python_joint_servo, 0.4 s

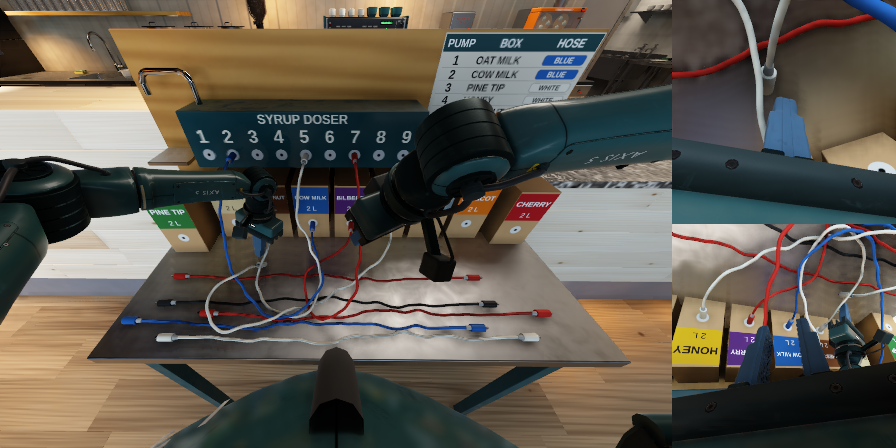R joints 117 37 -98 132 -96 69 -113, 382 -49 1044, 42 25 -87, -52 85 -1, 26. L joints 92 29 -112 78 -89 81 -157, 524 209 843, -6 20 -98, 44 89 15, 0. Torso joints 367. Base. Head 0 41. Camera 114 0 1303, 75 0 -66, 0 -100 0
right.servo_j([2.038, 0.649, -1.710, 2.295, -1.671, 1.211, -1.976])
right.gripper.move(0.026)
left.servo_j([1.609, 0.506, -1.950, 1.358, -1.546, 1.416, -2.744])
left.gripper.move(0.000)
torso.move(0.367)
base.move(0.000, 0.000, 0.000)
head.move(0.001, 0.722)

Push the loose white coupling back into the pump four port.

left.servo_j([1.607, 0.493, -1.949, 1.383, -1.550, 1.415, -2.707])
left.gripper.move(0.026)
